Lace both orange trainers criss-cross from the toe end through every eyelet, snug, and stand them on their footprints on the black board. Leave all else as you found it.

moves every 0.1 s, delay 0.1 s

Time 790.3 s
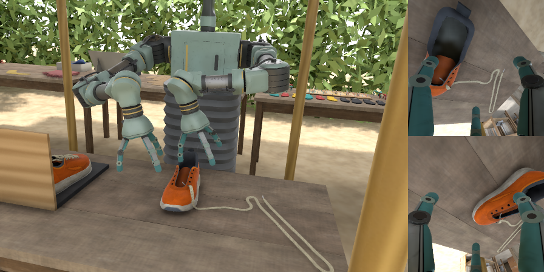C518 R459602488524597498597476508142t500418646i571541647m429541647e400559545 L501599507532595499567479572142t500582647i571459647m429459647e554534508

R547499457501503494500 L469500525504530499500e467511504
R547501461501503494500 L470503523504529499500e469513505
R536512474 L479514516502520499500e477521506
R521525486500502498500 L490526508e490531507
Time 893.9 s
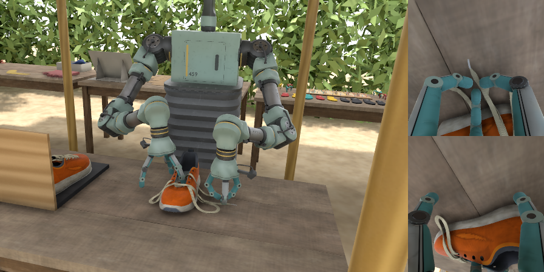C518 R471625510514598489593491536142t500418646i571541647m428541646e415592562 L519632488500600500502500400014t500515632i513492633m487492633e570587533

L500505501
L500502501
Rm504495503
hold
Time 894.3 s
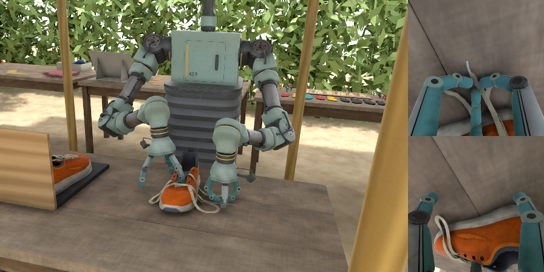C518 R471625510514598489593491536142t500418646i571541647m428541646e415592562 L519634488500600500502500400014t500515632i513492633m487492633e570588535

hold
Lt500495500i496503500m504502500
hold
Rm505495502 Lt500495500i495503500m504503500
Lt500496500i495502500m504503500
Lt500496500i495502500m504503500
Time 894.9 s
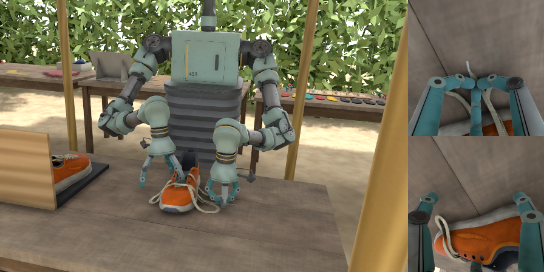C518 R471625510514598489593491536142t500418646i571541647m429541647e415592562 L519634488500600500502500400005t500511632i509495633m490494633e570588535

Lt500495500i495502500m505502500
L500499501t500495500i495503499m505502499
Rm505495503 L500500501t500495500i494504499m506503499
Lt500499499i498502498m506504498
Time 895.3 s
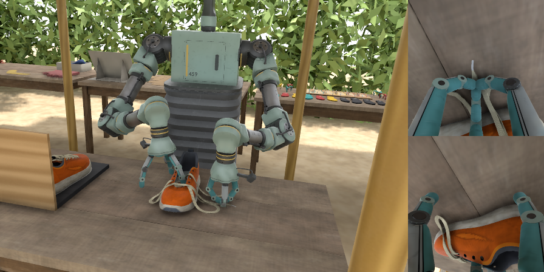C518 R471625510514598489593491536142t500418646i571541647m429541646e415592562 L519634488500600500502500400000t500507634i506496634m493496634e570588535

Lt500497498i496503497m504502497
Lt500494496i493505494m507504494
Lt500492495i491506493m509505493
hold
Li491506493
R499502501m506495503 L500494501500495500500
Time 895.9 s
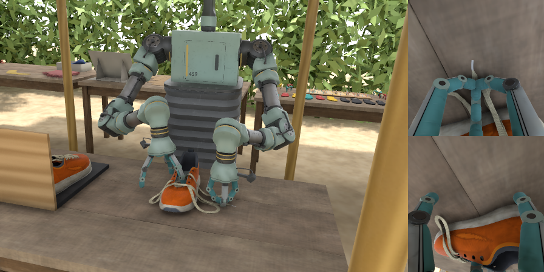C518 R471625510514598489593491536142t500418646i571541647m428541646e415592562 L519634487500600499502499400000t500507634i506496635m494496635e570588535

L499481499500486500500
L498464494500478500500
L496450486500473500500t500493495
L494441479500472500500
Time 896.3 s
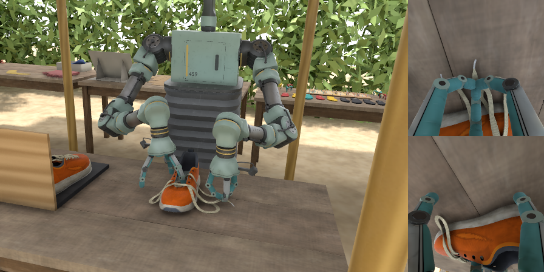C518 R471625510514598489593491536142t500418646i571541647m429541646e415592562 L518627486500600499518499402000t500506634i506496635m494496635e571586532

L492437474501471500500
L494434472501471500500e493445465
L497434472501471500500
Rm506495503 L507436474500472500500
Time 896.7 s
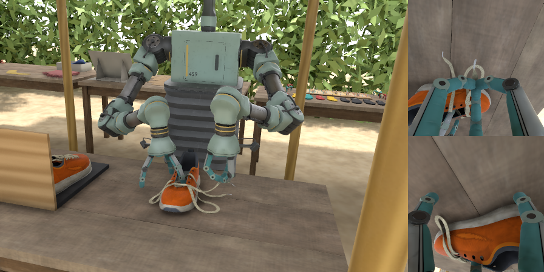C518 R471625510514598489593491536142t500418646i571541647m429541646e415592562 L516606478500600500549500413000t500506634i506496635m494496635e570569520

L520439477500472500500
L533442480500472501500
L541444482500471501500
L544444482500471500500
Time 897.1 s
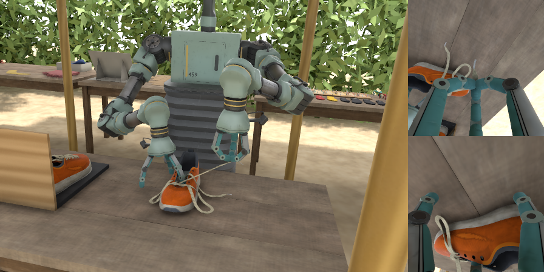C518 R471625510514598489593491537142t500418646i571541647m429541646e415592562 L523586469500600500575500434000t500506634i506496635m494496635e573550513

L545444482500472500500
L544444482500472500500
L544445482500472500500
L545445482500472500500
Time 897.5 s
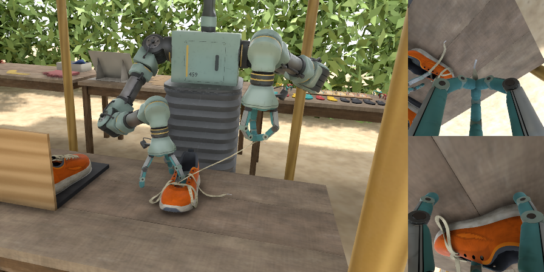C518 R471625510514598489593491536142t500418646i571541647m429541647e415592562 L538568462500600500593500462000t500506634i506496635m494496635e583532512

L545445482500472500500
L545444483500472500500
L544444483500472499500
L536454487500477499500
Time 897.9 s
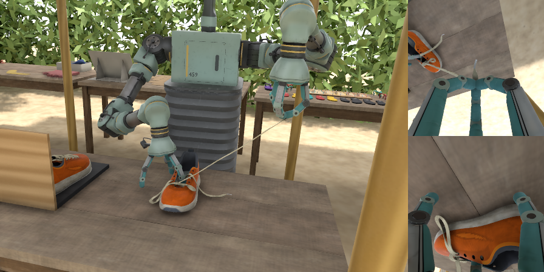C518 R471625510514598489593491536142t500418646i571541647m429541647e415592562 L553550456499600500600501495000t500506634i506496635m494496635e586516513

L521471493499485499500
Rm505496503 L508488498
hold
L500499501500500500500
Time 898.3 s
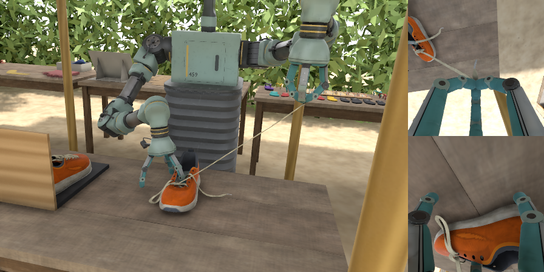C518 R471625510514598489593491536142t500418646i571541647m429541647e415592562 L561540452500600500599500512000t500506634i506496635m494496635e584506514

hold
hold
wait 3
L498499502
Rm505496502
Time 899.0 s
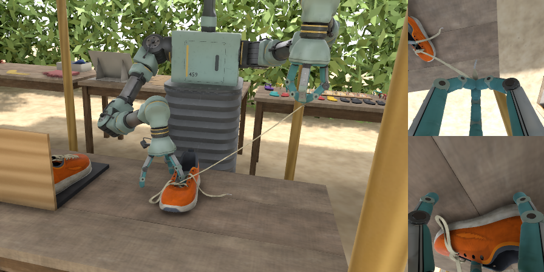C518 R471625510514598489593491536142t500418646i571541647m429541647e415592562 L561541452500600500599500512000t500506634i506496635m494496635e584506514

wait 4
L499498502t500492495i490507492m510506492
L500497502t500491493i488508490m512507490
L501496501i488508489
L502495500
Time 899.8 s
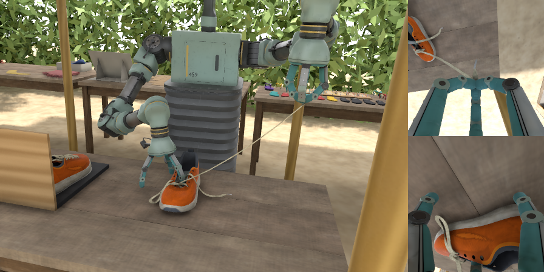C518 R471625510514598489593491536142t500418646i571541647m429541647e415592562 L560541452500600500599500512000t500506634i506496635m494496635e584506514

L502495500
L503495500
L503495501
L503495501
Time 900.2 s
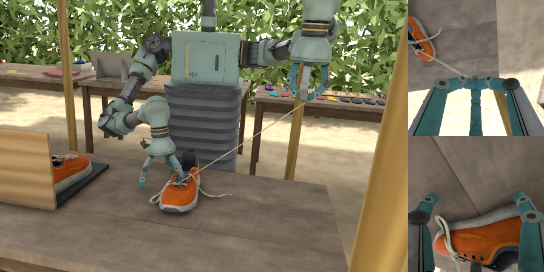C518 R471625510514598489593491536142t500418646i571541647m429541647e415592562 L561539452500600500599500512000t500506634i506496635m494496635e583505514

L502495501
L503496500
L502496500
hold
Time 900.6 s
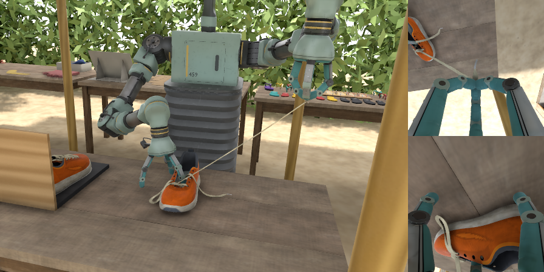C518 R471625510514598489593491536142t500418646i571541647m429541647e415592562 L563538451500600500599500512000t500506634i506496635m494496635e583504514

L500497502
hold
hold
hold
hold
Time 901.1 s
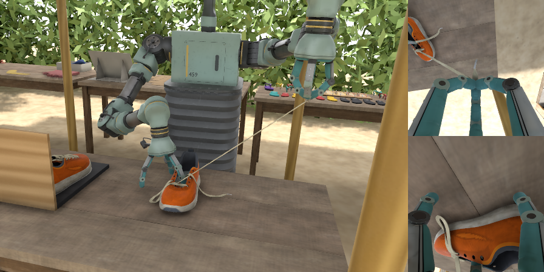C518 R471625510514598489593491536142t500418646i571541647m429541647e415592562 L563538451500600500599500512000t500506634i506496635m494496635e582504514

hold
hold
L500498502
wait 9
R499495501 L499519506500492498500
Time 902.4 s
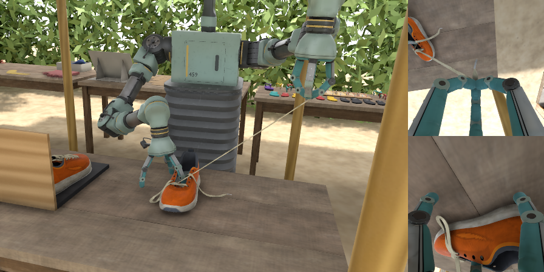C518 R471625510514598489593491536142t500418646i571541647m429541647e415592562 L563538451500600500599500512000t500506634i506496635m494496635e583504514

R499488501 L499539509501483496500
R499481501 L500556512501476495500
R499476501 L501559512501474495500
R499468502m504497502e492475480 L501559513500474495500
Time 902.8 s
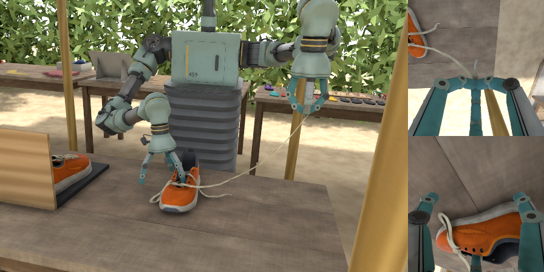C518 R471621510513599489593491536142t500418646i571541647m430540647e413589560 L564551453504600501595496530000t500506634i506496635m494496635e588510515

R499459502e490468476 L500559513500474494500
R499453502m501500500e489462473 L496556514500475494500
R500453504501501500500m497502498e489458473 L491554514499474494500
R507465520502506501500m496503498e491462477 L482548515499475494500
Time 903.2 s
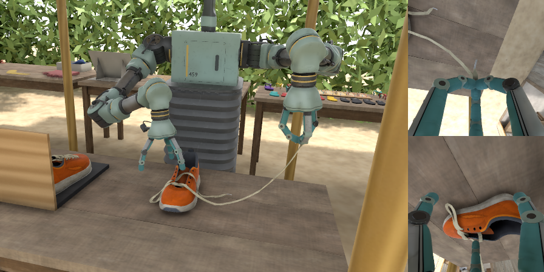C518 R471608511513599489593492536142t500418646i571541647m433538648e409579552 L564571457510599503581490557000t500506634i506496635m494496635e593520516

R513478539503511503500e495467481 L473542517498474494500
R518490555504516504500e500473483 L462534519498475494500
R518494558504516504500e506474482 L454529521498475494500
R513496542503512503500e507482486 L449525521497475493500
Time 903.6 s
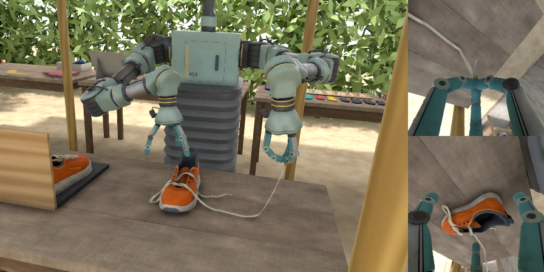C518 R475601523508599491597494523142t500418646i571541647m430540647e407567545 L555585463516599505560486579000t500506634i506496635m494496635e591526515

R506497523 L447524521497474493500
L446523520496474493500
R500499502 L446523520496474493500
L446523521495475493500e452509490
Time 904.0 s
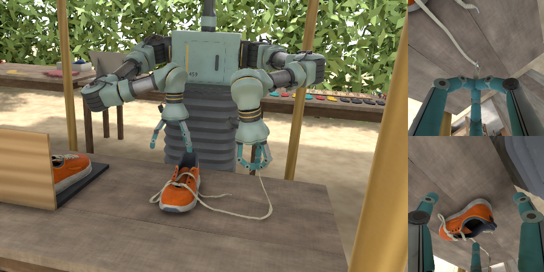C518 R478600531505600493599496516142t500418646i571541647m430540647e408562541 L537594470522597507533486593000t500506634i506496635m494496635e580527511

L446522522495475493500
L446522523495475493500
L446521523495475492500
L445521523494475492500
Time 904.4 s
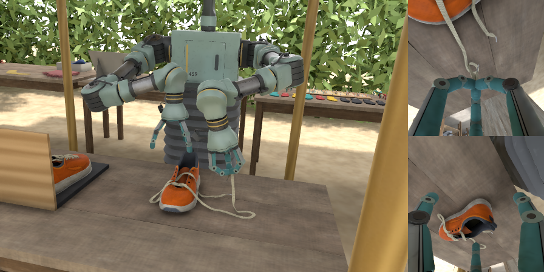C518 R478600531505600493599496516142t500418646i571541647m430540647e408562542 L519602477528595509503490599000t500506634i506496635m494496635e564529508

L448518521494477493500
L463512516495484495500
hold
hold
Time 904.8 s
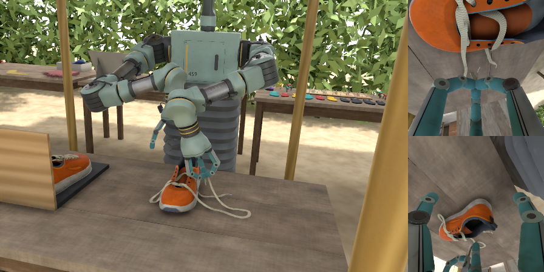C518 R478600531506600493599496516142t500418646i571541647m430540647e408562542 L504608484534593511479497598000t500506634i506496635m494496635e544531509

L501499501
hold
hold
hold
